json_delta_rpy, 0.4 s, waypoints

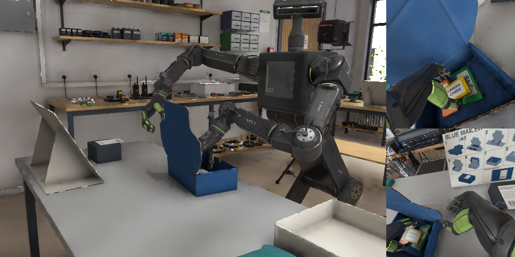R 555 -177 959, -11 72 -69, 97 -7 -23, 30, tips 15 24 124, 21 70 125, 4 69 125, -13 70 121, -27 72 109. L 472 28 834, 0 -1 -100, -100 4 0, 65, tips 15 -7 125, 21 -87 126, 4 -86 126, -13 -87 121, -27 -89 109. Base. Camera 1013 1016 1202, -45 -87 -20, -89 46 1

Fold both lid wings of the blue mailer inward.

{"right": {"position": {"x": 0.1, "y": -0.7, "z": -0.1}, "thumb": {"thumb_x": 0.1, "thumb_y": -0.3, "thumb_z": 0.1}, "index": {"index_x": 0.0, "index_y": 0.2, "index_z": 0.0}, "middle": {"middle_x": 0.0, "middle_y": 0.3, "middle_z": -0.7}, "ring": {"ring_x": 0.0, "ring_y": -0.5, "ring_z": 0.0}, "little": {"little_x": 0.0, "little_y": -0.2, "little_z": 0.0}}, "left": {"position": {"x": -3.5, "y": 32.0, "z": 66.2}, "rotation": {"roll": -2.3, "pitch": -0.4, "yaw": 0.5}, "grip": 0.45, "thumb": {"thumb_x": 0.0, "thumb_y": -11.5, "thumb_z": 0.0}, "index": {"index_x": 0.0, "index_y": 11.5, "index_z": 0.0}, "middle": {"middle_x": 0.0, "middle_y": 12.6, "middle_z": 0.0}, "ring": {"ring_x": 0.0, "ring_y": 12.6, "ring_z": 0.0}, "little": {"little_x": 0.1, "little_y": 10.7, "little_z": 0.2}}, "base": {"forward": 0.0, "left": -0.1, "turn_left": 0.0}}
